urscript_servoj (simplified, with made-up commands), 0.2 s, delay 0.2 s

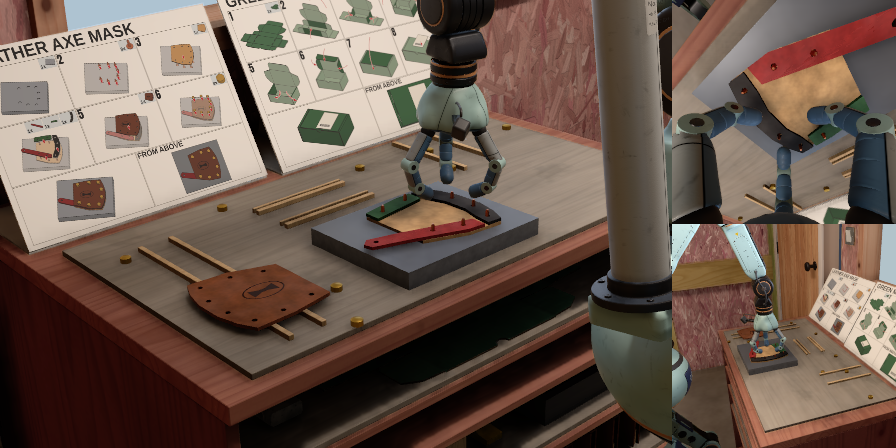R joints 2 22 128 5 20 -29, 360 -8 66, 2 3 -100, 93 37 2, 56, tips 0 -35 136, 32 18 138, -32 18 138. Torso joints 260. Base. Camera -636 973 630, 72 -57 -40, -63 -77 -4
servoj([0.0373, 0.3892, 2.2305, 0.0921, 0.3571, -0.5035])
rq_move(154)
set_thumb([0.000, -0.035, 0.136])
set_index([0.032, 0.018, 0.138])
set_middle([-0.032, 0.018, 0.138])
set_torso([0.260])
set_base([0.000, 0.000, 0.0000])

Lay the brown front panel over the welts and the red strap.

servoj([-0.1922, 0.3949, 2.1248, 0.0245, 0.5376, 0.3079])
rq_move(123)
set_thumb([0.000, -0.047, 0.145])
set_index([0.042, 0.024, 0.146])
set_middle([-0.042, 0.024, 0.146])
